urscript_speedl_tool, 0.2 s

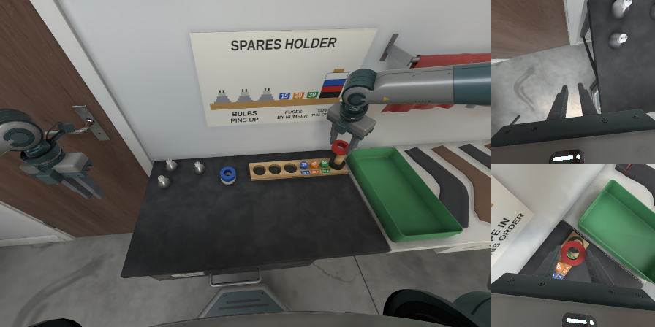R 349 486 491, 25 95 18, 57 0 -82, 59. L -472 511 303, 1 100 1, 100 -1 3, 26. Base. Head -4 50. Camera 1424, 0 77 64, 100 0 0

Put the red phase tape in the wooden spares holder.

speedl(in_tool([0.043, 0.027, 0.048, 0.00, 0.00, 0.00]), a=5) # right
rq_move(143) # right
speedl(in_tool([0.000, 0.000, 0.000, 0.00, 0.00, 0.00]), a=5) # left
rq_move(204) # left
set_base([0.000, 0.000, 0.00])
set_head([0.00, 0.00])
